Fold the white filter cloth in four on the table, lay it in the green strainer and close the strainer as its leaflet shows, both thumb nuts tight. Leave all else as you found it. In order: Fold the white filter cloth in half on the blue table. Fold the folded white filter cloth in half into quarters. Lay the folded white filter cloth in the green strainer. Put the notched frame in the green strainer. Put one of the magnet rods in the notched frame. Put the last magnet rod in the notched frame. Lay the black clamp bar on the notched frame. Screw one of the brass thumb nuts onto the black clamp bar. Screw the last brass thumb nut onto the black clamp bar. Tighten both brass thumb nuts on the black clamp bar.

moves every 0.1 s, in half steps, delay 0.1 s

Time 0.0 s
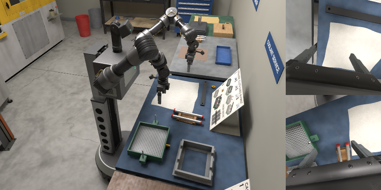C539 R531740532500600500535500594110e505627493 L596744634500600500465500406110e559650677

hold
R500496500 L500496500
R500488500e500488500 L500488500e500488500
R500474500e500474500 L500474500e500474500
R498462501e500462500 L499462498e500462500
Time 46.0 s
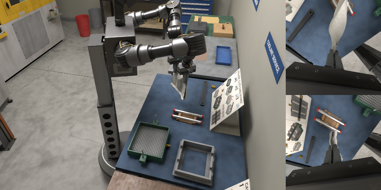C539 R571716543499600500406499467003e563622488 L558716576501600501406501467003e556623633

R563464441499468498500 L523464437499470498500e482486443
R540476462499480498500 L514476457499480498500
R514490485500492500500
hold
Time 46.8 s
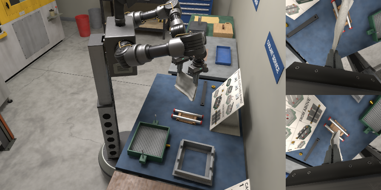C539 R583709531500600499414500448003e559618480 L562710564501600500414501448003e553621621

hold
hold
R499500503
hold
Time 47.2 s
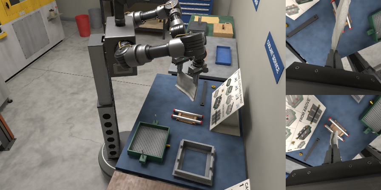C539 R583709531500600500414500448003e559618480 L562710564501600501414501448003e553621621

hold
hold
hold
hold
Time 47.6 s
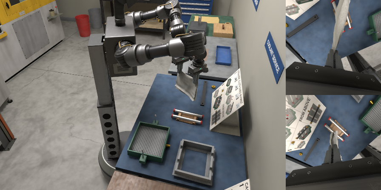C539 R583709531500600500414500448003e559618480 L562710564501600500414501448003e553621621

hold
hold
hold
hold
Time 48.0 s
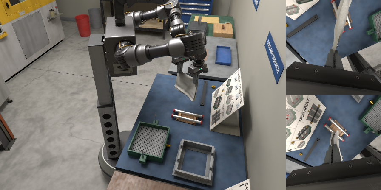C539 R583709531500600500414500448003e559618480 L562710564501600500414501448003e553621621

hold
hold
hold
hold
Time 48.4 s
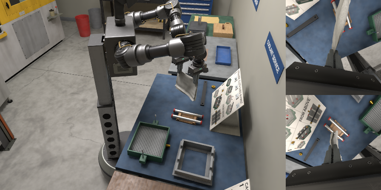C539 R583709531500600500414500448003e559618480 L562710564501600500414501448003e553621621

hold
hold
hold
hold
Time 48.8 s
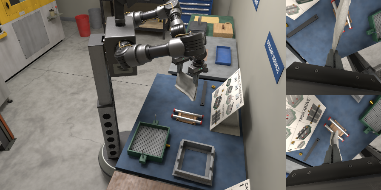C539 R583709531500600500414500448003e559618480 L562710564501600500414501448003e553621621

hold
hold
hold
hold
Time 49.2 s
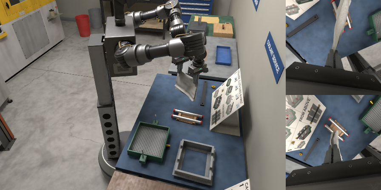C539 R583709531500600500414500448003e559618480 L562710564501600500414501448003e553621621

hold
hold
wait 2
B500500499
B499500493
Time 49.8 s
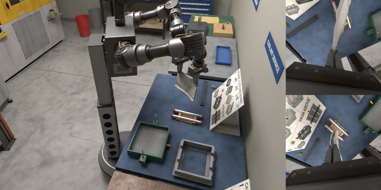C539 R583709531500600500414500448003e559618480 L562710564501600500414501448003e553621621

B497500483
B494500470
R497498495 B492500459
B490500449
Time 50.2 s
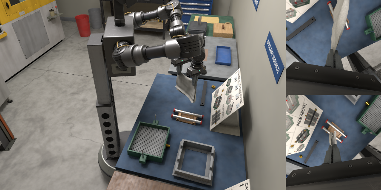C539 R579709524499600499412499453003e553618475 L560710558501600500411501453003e554621617

L495498496 B489501441
R497500499 L498500497 B488501432
R497500499 B487501427
B485501422
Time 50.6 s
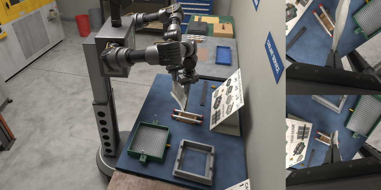C539 R562709502500600500405500470003e530618460 L549710539501600500405501470003e554621600

B484501419
R496498500 B484501417
B485501418
B485501418
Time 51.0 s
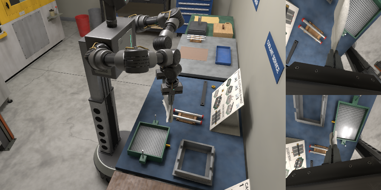C539 R534709480500600500400500492003e494618446 L531710518501600500400501493003e550621577

B485501422
B486501428
B488501435
B490501442
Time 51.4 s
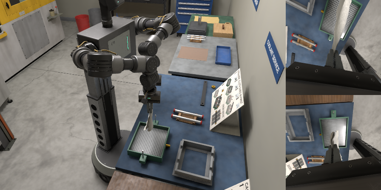C539 R504709465500600500401500515003e457618441 L510710503501600500401501515003e541621555

R504500502 B491501452
L504500502 B492501462
B495501473
R504498502 B497500485
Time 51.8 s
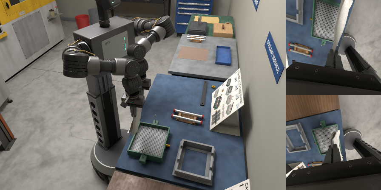C539 R485709459500600500404500528003e433618442 L495710496501600500404501528003e532621543

L505500501
R505500501
hold
hold
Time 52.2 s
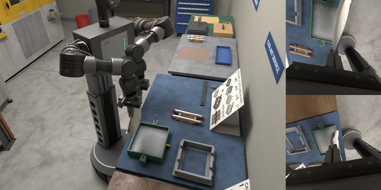C539 R483709459500600500404500529003e429618443 L494710496501600500404501529003e531621541

hold
hold
hold
hold
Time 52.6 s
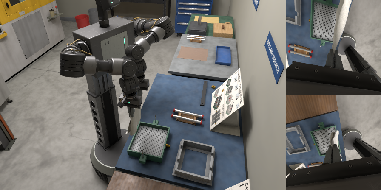C539 R483709459500600500404500529003e429618443 L494710496501600500404501529003e531621541

hold
hold
hold
hold
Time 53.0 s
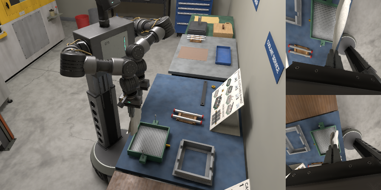C539 R484709459499600500404500529003e429618443 L494710496501600500404501529003e531621541

hold
hold
hold
hold
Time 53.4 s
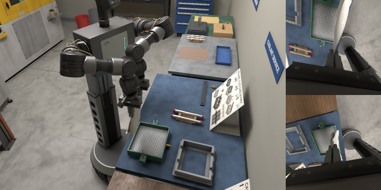C539 R483709459500600500404500529003e429618443 L494710496501600500404501529003e531621541

hold
hold
hold
hold
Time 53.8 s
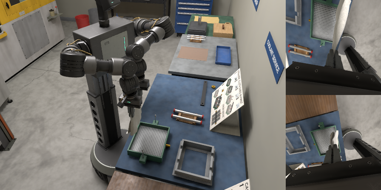C539 R483709459500600500404500529003e429618443 L494710496501600500404501529003e531621541

hold
hold
hold
hold
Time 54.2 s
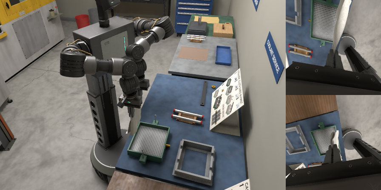C539 R483709459500600500404500529003e429618443 L494710496501600500404501529003e531621541

hold
hold
hold
hold
